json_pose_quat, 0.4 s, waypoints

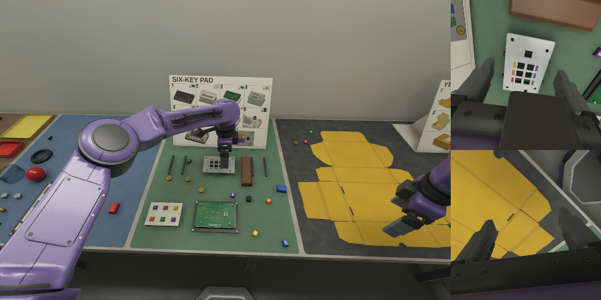R 336 -440 153, 0 0 -100, -77 64 0, 94. L 602 13 71, 0 1 -100, -100 1 0, 94. Base. Camera 129 1 637, 66 1 -75, 2 -100 0
{"right": {"position": [0.336, -0.440, 0.153], "rotation": [0.001, 0.425, -0.905, -0.002], "gripper": 0.094}, "left": {"position": [0.602, 0.013, 0.071], "rotation": [0.003, -0.703, 0.711, 0.001], "gripper": 0.094}, "base": [0.000, 0.000, 0.000]}

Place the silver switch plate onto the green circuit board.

{"left": {"position": [0.600, 0.039, 0.021]}}
